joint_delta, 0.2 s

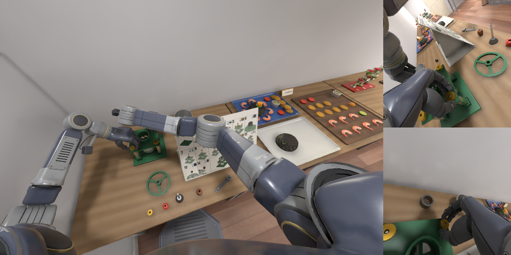R joints -24 71 -72 42 27 -87 91, 577 126 137, 0 0 -100, 90 -44 0, 22, tips 15 26 124, 24 63 126, 6 63 126, -10 42 56, -22 42 51. L joints 59 51 -68 85 83 -90 -67, 462 225 137, 0 0 -100, -11 99 0, 22, tips 16 -27 125, 24 -64 125, 6 -64 125, -10 -43 56, -22 -42 51. Torso joints 697. Base. Camera 109 -10 691, 61 -10 -79, -17 -99 0

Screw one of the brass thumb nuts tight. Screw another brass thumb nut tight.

R542487491561498531438510t500495500i500509500m500508500r500499502l501499501 L530474498542461527577507t500504500i500495500m500495500r500501502l500501501 B500500500
